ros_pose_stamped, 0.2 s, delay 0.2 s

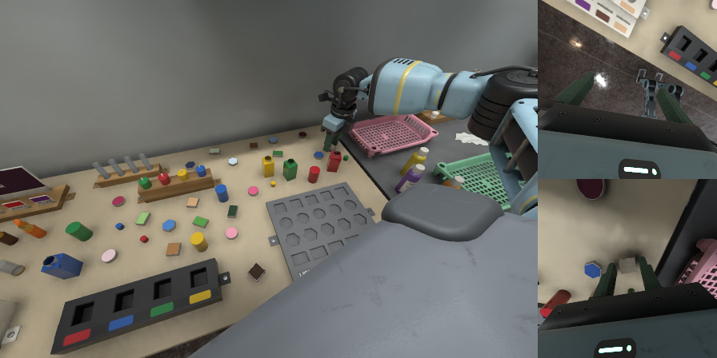R 540 -508 799, 2 1 -100, 21 -98 0, 39. L 335 369 978, 0 0 -100, 0 -100 0, 110. Base. Head -32 50. Camera 195 -41 1260, 55 -34 -77, -53 -85 0
right_pose: {position: {x: 0.5404, y: -0.5080, z: 0.7991}, orientation: {x: -0.994, y: -0.106, z: -0.009, w: 0.003}}
right_gripper: {position: 0.0391}
left_pose: {position: {x: 0.3349, y: 0.3695, z: 0.9780}, orientation: {x: 1.000, y: 0.001, z: 0.000, w: 0.000}}
left_gripper: {position: 0.1100}
base: {forward: 0.0000, left: 0.0000, turn_left: 0.000}
head: {pan: -0.559, tilt: 0.872}

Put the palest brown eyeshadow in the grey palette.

right_pose: {position: {x: 0.5405, y: -0.5080, z: 0.8018}, orientation: {x: -0.994, y: -0.106, z: -0.009, w: 0.003}}
right_gripper: {position: 0.0249}
base: {forward: -0.0002, left: -0.0001, turn_left: 0.000}
